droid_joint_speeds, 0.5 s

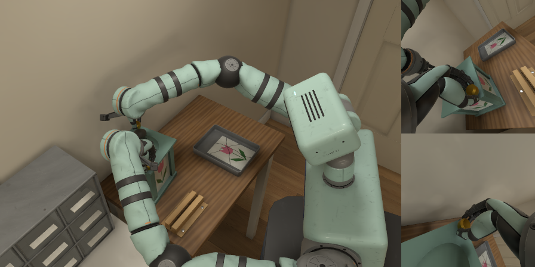R joints 123 38 -99 60 130 -127 159, 663 -179 198, 0 0 -100, 28 -96 0, 23, tips 14 21 105, 20 56 106, 5 57 106. L joints 96 29 -42 70 125 -102 1, 574 -33 198, 0 1 -100, -1 100 1, 23, tips 13 -22 104, 21 -58 105, 5 -58 105. Torso joints 154. Base. Camera 282 552 990, 16 -67 -72, -97 -23 0

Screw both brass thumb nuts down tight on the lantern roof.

[-0.49, 0.65, 0.77, 0.85, -1.05, 1.11, -2.17, 0.58, 0.000, -0.013, 0.000, 0.000, 0.011, 0.001, 0.000, 0.011, 0.000, 0.23, 0.25, -0.56, 0.72, -0.97, 0.13, 2.58, 0.60, 0.000, 0.013, 0.000, 0.000, -0.007, 0.000, 0.000, -0.009, 0.001, 0.001, 0.000, 0.000, 0.000]
